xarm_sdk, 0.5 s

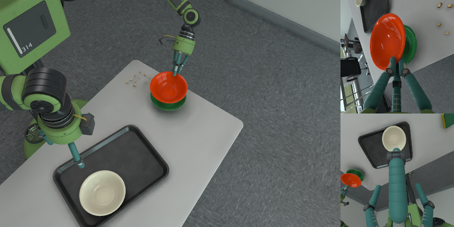R 519 -211 355, 0 0 -100, 0 -100 0, 102. L 492 316 109, 18 -69 -70, -93 12 -36, 8. Camera 830 -337 980, -24 47 -85, 82 56 8
right.set_servo_cartesian([518.6, -211.5, 355.4, -180.0, 0.0, 0.0])
right.set_gripper_position(849)
left.set_servo_cartesian([491.5, 315.9, 109.1, -153.1, -38.1, -114.9])
left.set_gripper_position(65)

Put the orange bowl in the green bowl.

right.set_servo_cartesian([518.7, -211.8, 355.2, -180.0, 0.0, 0.0])
right.set_gripper_position(850)
left.set_servo_cartesian([491.5, 320.1, 90.8, -153.2, -38.0, -114.7])
left.set_gripper_position(1)
